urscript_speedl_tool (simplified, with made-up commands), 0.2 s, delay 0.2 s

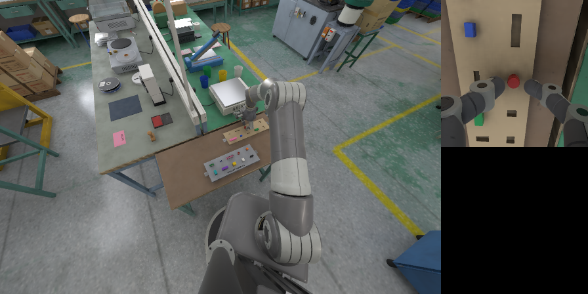R 182 842 664, 0 100 0, -43 0 90, 23, tips 0 -24 176, 30 125 157, 0 22 178, -30 124 157. Base. Head 20 60. Camera 884, 0 87 50, 100 0 0

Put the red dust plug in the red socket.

speedl(in_tool([0.000, -0.002, 0.002, 0.00, 0.00, 0.00]), a=5)
rq_move(238)
set_thumb([0.000, 0.013, 0.000])
set_index([0.000, 0.000, 0.000])
set_middle([0.000, -0.011, 0.000])
set_ring([0.000, 0.000, 0.000])
set_base([0.000, 0.000, 0.00])
set_head([0.00, 0.00])
